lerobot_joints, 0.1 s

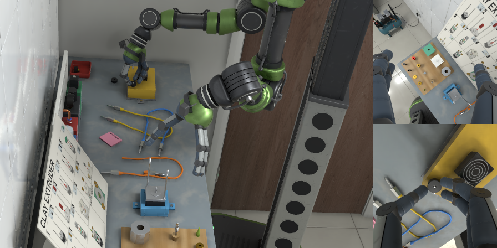R joints -7 8 77 33 -63 119, 534 -112 72, -2 -3 -100, -52 -85 4, 20, tips 0 -20 144, 12 17 146, -12 17 146. L joints 80 -6 136 48 -102 86, 248 584 364, 23 51 -83, 91 -42 0, 126, tips 0 75 145, 12 -74 147, -12 -74 147. Torso joints 845. Base. Camera 91 1661 1281, 10 -79 -60, -97 -21 12
{"right_j1.pos": -7.3, "right_j2.pos": 7.6, "right_j3.pos": 76.6, "right_j4.pos": 32.9, "right_j5.pos": -62.7, "right_j6.pos": 119.0, "right_grip.pos": 16, "right_thumb_x.pos": 0.0, "right_thumb_y.pos": -20.2, "right_thumb_z.pos": 144.2, "right_index_x.pos": 11.5, "right_index_y.pos": 16.8, "right_index_z.pos": 146.0, "right_middle_x.pos": -11.5, "right_middle_y.pos": 16.8, "right_middle_z.pos": 145.7, "left_j1.pos": 79.8, "left_j2.pos": -6.3, "left_j3.pos": 136.2, "left_j4.pos": 48.4, "left_j5.pos": -102.4, "left_j6.pos": 85.6, "left_grip.pos": 100, "left_thumb_x.pos": 0.0, "left_thumb_y.pos": 75.2, "left_thumb_z.pos": 145.4, "left_index_x.pos": 11.5, "left_index_y.pos": -74.1, "left_index_z.pos": 146.5, "left_middle_x.pos": -11.5, "left_middle_y.pos": -74.1, "left_middle_z.pos": 146.5, "t1.pos": 844.5, "forward.pos": 0.0, "left.pos": 0.0, "turn_left.pos": 0.0}

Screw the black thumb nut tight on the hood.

{"right_j1.pos": -7.2, "right_j2.pos": 7.1, "right_j3.pos": 80.2, "right_j4.pos": 32.4, "right_j5.pos": -65.3, "right_j6.pos": 119.5, "right_grip.pos": 26, "right_thumb_x.pos": 0.0, "right_thumb_y.pos": -26.1, "right_thumb_z.pos": 144.4, "right_index_x.pos": 11.5, "right_index_y.pos": 25.3, "right_index_z.pos": 146.1, "right_middle_x.pos": -11.5, "right_middle_y.pos": 23.8, "right_middle_z.pos": 146.7, "left_j1.pos": 79.7, "left_j2.pos": -6.3, "left_j3.pos": 136.2, "left_j4.pos": 48.3, "left_j5.pos": -102.3, "left_j6.pos": 85.7, "left_grip.pos": 100, "left_thumb_x.pos": 0.0, "left_thumb_y.pos": 75.2, "left_thumb_z.pos": 145.4, "left_index_x.pos": 11.5, "left_index_y.pos": -74.1, "left_index_z.pos": 146.5, "left_middle_x.pos": -11.5, "left_middle_y.pos": -74.1, "left_middle_z.pos": 146.5, "t1.pos": 844.4, "forward.pos": 0.2, "left.pos": 0.1, "turn_left.pos": 0.0}
